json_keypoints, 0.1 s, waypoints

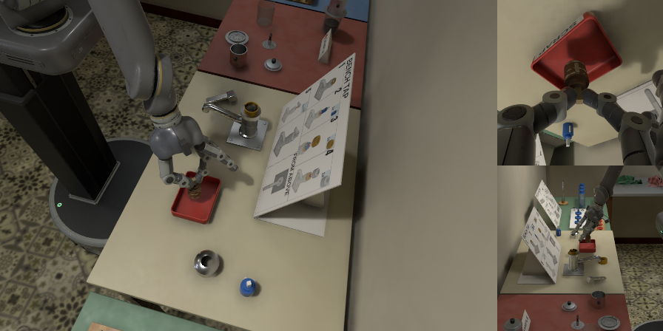R 522 -229 109, 30 -16 -94, 65 75 8, 2, tips 0 -15 175, 30 96 176, 0 10 178, -30 96 176. Camera 695 -588 786, -7 54 -84, 97 24 8
{"arm": {"points": [485.1, -210.0, 222.0, 514.4, -237.3, 108.4, 528.8, -220.7, 110.2], "thumb": [0.0, -15.3, 174.9], "index": [30.3, 95.5, 176.4], "middle": [0.0, 10.0, 177.7], "ring": [-30.3, 95.8, 176.2]}}

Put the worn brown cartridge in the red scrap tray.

{"arm": {"points": [484.8, -210.6, 196.3, 515.0, -236.6, 82.6, 527.9, -221.4, 84.3], "thumb": [0.0, 5.5, 165.1], "index": [30.3, 95.9, 175.8], "middle": [0.0, -23.9, 158.3], "ring": [-30.3, 96.1, 175.7]}}
